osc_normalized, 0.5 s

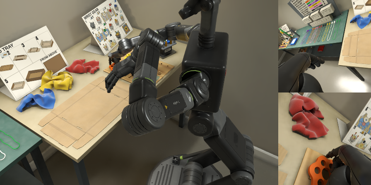R 559 -357 27, 0 -1 -100, 84 -54 0, 69, tips 15 -10 124, 15 104 124, 6 44 74, -10 40 66, -22 39 60. L 278 240 386, 0 0 -100, -94 -34 0, 96, tips 15 12 123, 21 -106 124, 4 -106 125, -13 -107 122, -28 -104 102. Base. Camera -34 1056 1069, 23 -74 -64, -96 -27 -3

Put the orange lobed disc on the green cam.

[0.002, 0.000, -0.001, 0.000, 0.000, 0.000, -0.13, 0.001, 0.060, 0.006, 0.000, -0.078, 0.005, 0.000, 0.000, 0.000, 0.000, 0.000, 0.000, 0.000, 0.000, 0.000, 0.000, 0.000, 0.000, 0.000, 0.000, 0.000, -1.00, 0.000, 0.000, 0.000, 0.000, 0.000, 0.000, 0.000, 0.000, 0.000, 0.000, 0.000, 0.000, 0.000, 0.000, 0.000, 0.000, 0.000, 0.000]
